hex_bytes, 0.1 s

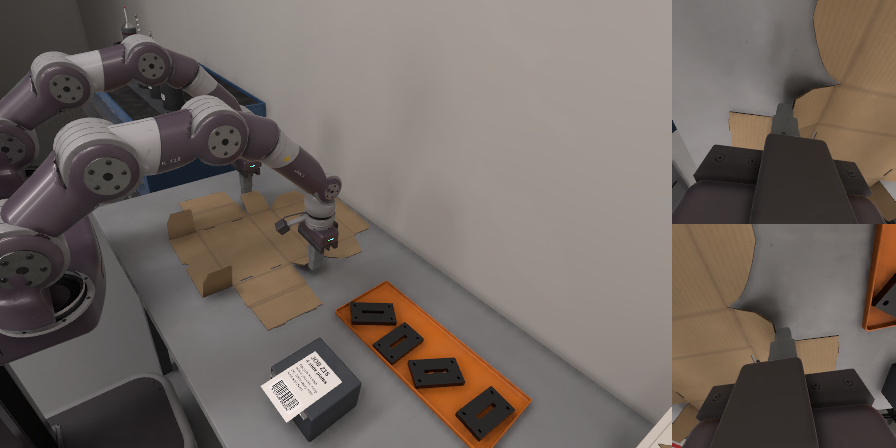R 10 640 709, -1 100 0, 59 0 -81, 0. L -211 640 1011, 1 100 0, 60 0 -80, 0. Base. Camera 683, 6 59 81, 100 -9 0

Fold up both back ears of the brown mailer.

7FF7A77C5800800800FF780185D7C6800800800FFF800800800
